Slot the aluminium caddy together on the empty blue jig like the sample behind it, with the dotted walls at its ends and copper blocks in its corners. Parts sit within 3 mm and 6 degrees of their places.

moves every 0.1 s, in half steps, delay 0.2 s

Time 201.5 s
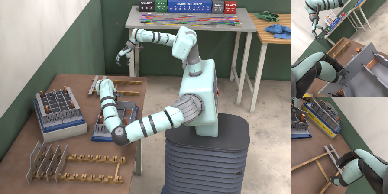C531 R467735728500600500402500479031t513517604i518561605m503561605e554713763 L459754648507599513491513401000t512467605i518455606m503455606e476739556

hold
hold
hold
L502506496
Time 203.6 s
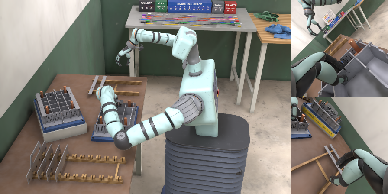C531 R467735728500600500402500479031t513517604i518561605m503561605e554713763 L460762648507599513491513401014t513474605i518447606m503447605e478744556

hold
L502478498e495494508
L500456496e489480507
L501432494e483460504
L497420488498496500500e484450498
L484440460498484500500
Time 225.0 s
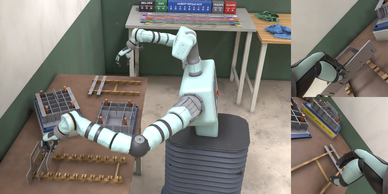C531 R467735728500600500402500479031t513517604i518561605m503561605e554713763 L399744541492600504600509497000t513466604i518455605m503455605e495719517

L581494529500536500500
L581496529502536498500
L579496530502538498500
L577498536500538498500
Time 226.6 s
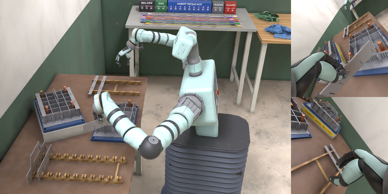C531 R467735728500600500402500479031t513517604i518561605m503561605e554713763 L448736585500600509547508412000t513466604i518455605m503455605e505716509

L525496593502536500500
L525496593502536500500t499493498
L525494593500536500500
L523498589500536500500
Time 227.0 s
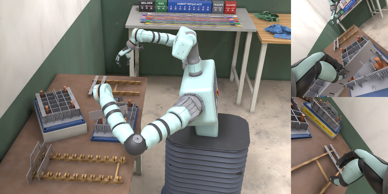C531 R467735728500600500402500479031t513517604i518561605m503561605e554713763 L453736606502600509521508403000t513466604i518455605m503455605e490722522

L519520570502528500500
L514540544502516500500
L508544519502508500500
L504538502
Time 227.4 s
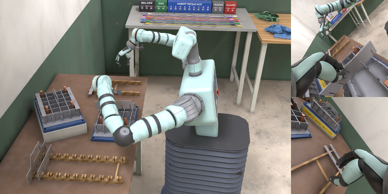C531 R467735728500600500402500479031t513517604i518561605m503561605e554713763 L457738625505600507496508400000t512466605i518455605m503455605e480725538

L502522496
hold
hold
hold
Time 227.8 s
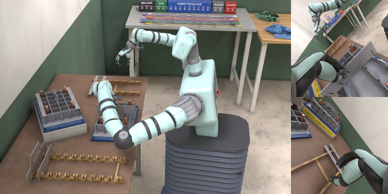C531 R467735728500600500402500479031t513517604i518561605m503561605e554713763 L458747628505600508492508401000t512466605i518455605m503455605e480731539

hold
hold
L502496496
hold
hold
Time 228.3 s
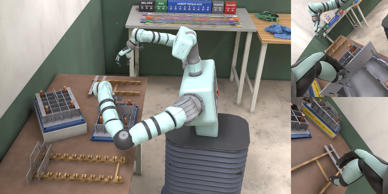C531 R467735728500600500402500479031t513517604i518561605m503561605e554713763 L458747628505600508492508401000t512466605i518455605m503455605e480731539

hold
L500504498498502502500
L500512498496504504500
L502518498
L502522498500502502500
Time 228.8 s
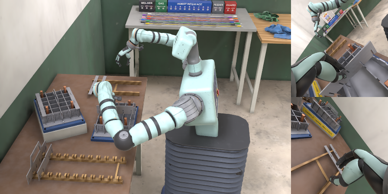C531 R467735728500600500402500479031t513517604i518561605m503561605e554713763 L458747627504600507492508401000t512466605i518455605m503455605e480731539

L502526498
L502526498e506526505
L502522498e504524504
L502518498t501492498
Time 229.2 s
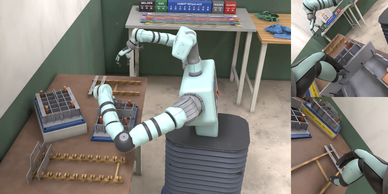C531 R467735728500600500402500479031t513517604i518561605m503561605e554713763 L458753627503600506490506401000t512466605i518455605m503455605e481734539

L502512498
hold
hold
hold
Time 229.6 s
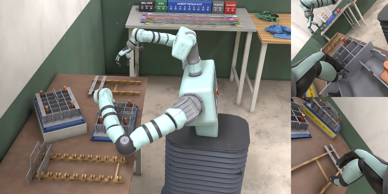C531 R467735728500600500402500479031t513517604i518561605m503561605e554713763 L458757627503600506490506401000t512466605i518455605m503455606e482738539

L502504498498500502500
L502514500
L502518500498500502500
L502516498
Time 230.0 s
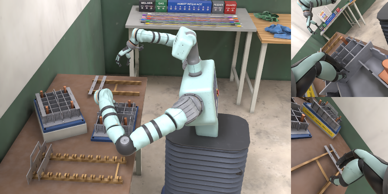C531 R467735728500600500402500479031t513517604i518561605m503561605e554713763 L458759627502600505490505401000t513466605i518454605m503455606e482738539

L502508498498500500500
Lt500494498i499503499m500502499
L502496498t500498500i500501500m500501500
Lt500501500i500499500m500499500
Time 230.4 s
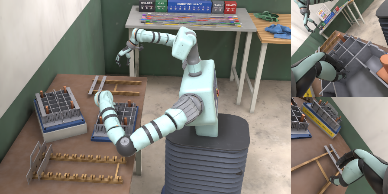C531 R467735728500600500402500479031t513517604i518561605m503561605e554713763 L458762627502600504490504401000t513466605i518454605m503455606e482740540

Lt500501500i500499500m500499500
Lt500502500i500498500m500498500
Lt500502500i500497500m500497500
Lt500506500i500494500m500495500
Lm500495500
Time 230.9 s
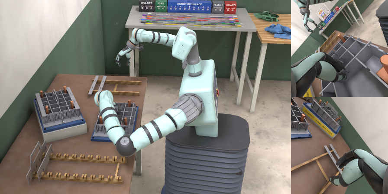C531 R467735728500600500402500479031t513517604i518561605m503561605e554713763 L458762627502600504490504401003t512468605i518453605m503453606e482739540

Lt500504499i500497500
hold
hold
Lm500500499
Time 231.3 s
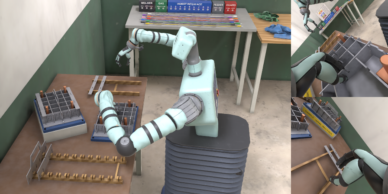C531 R467735728500600500402500479031t513517604i518561605m503561605e554713763 L458762627502600504490504401013t512473605i518447605m503448606e482739540

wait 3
L502478498
L502456498
L500432498500498500500
L495420491500494500500
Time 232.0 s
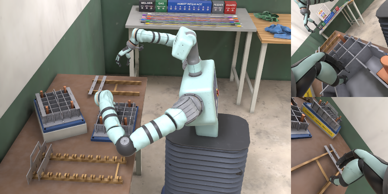C531 R467735728500600500402500479031t513517604i518561605m503561605e554713763 L458760627502600504490504401014t512474604i518447605m503447605e482738540

L477440467502482502500
L459468446502472502500
L452488435502466502500
L449496432504464502500
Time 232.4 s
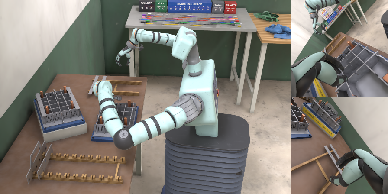C531 R467735728500600500402500479031t513517604i518561605m503561605e554713763 L455746624501600504497504400014t512474604i518447605m503447605e480729537

L449498432502464502500e528502463
L450498435502464504500
L452498435502464504500
L450498435502464502500
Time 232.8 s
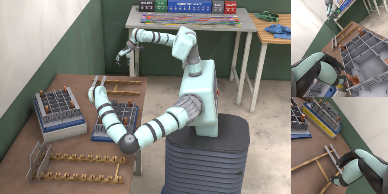C531 R467735728500600500402500479031t513517604i518561605m503561605e554713763 L444745610499600506523506403014t512474604i518447605m503447605e486727528

L450496437502464504500
L450498437502464504500
L450498435502464504500
L450498435502464502500
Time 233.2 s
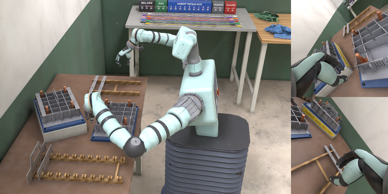C531 R467735728500600500402500479031t513517604i518561605m503561605e554713763 L432745596495600507548509413014t512474604i518447605m503447605e492726521

L452496437502464502500
L452496437500464504500
L450498437502464504500
L450498437502464504500
